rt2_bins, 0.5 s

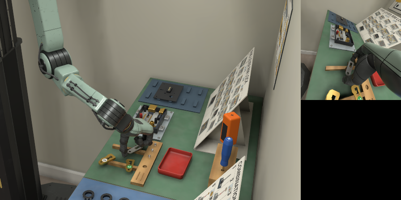R 448 -149 24, -5 8 -100, 63 77 4, 46, tips 20 11 149, 19 100 150, 8 53 89, -13 49 79. Base. Camera 631 -1249 899, -10 85 -52, 99 14 4

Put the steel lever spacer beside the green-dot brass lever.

0 128 128 148 128 128 128 153 128 128 128 128 128 128 128 128 128 128 128 128 128 128 128
